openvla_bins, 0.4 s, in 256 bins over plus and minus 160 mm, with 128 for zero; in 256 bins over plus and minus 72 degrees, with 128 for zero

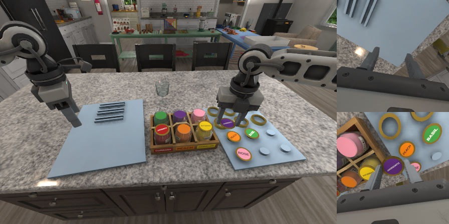R 206 32 443, 0 75 66, 99 11 -12, 52. L -287 11 397, 0 75 67, 52 57 -64, 62. Base. Head 9 42. Camera 427, 0 -75 -67

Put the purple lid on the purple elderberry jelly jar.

60 105 146 128 128 128 108 128 128 128 128 128 128 145 128 128 128 128 128
